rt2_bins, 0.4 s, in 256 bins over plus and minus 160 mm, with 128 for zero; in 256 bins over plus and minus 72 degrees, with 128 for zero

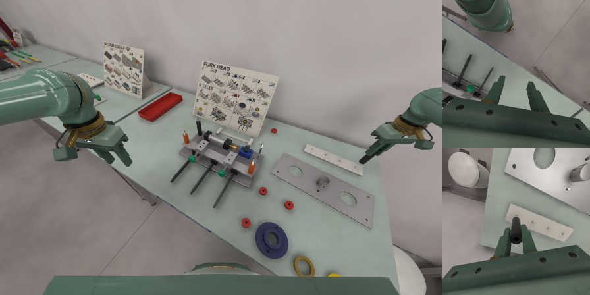R 493 -584 117, 0 0 -100, 0 100 0, 21. L 388 301 204, -1 1 -100, 15 99 0, 46. Base. Head 0 49. Camera 133 0 553, 66 0 -75, 0 -100 0

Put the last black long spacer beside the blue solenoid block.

0 128 128 131 128 128 128 255 128 128 128 128 128 128 147 128 128 128 128 128
